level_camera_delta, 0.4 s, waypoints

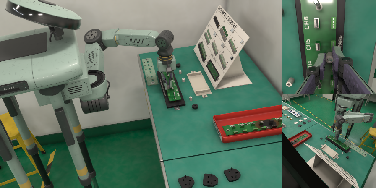R 35 883 1255, 0 100 0, -99 0 -11, 11. Base. Camera 939, -7 59 80, 99 11 0

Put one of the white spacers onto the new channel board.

R500500500500500500515 B500500500
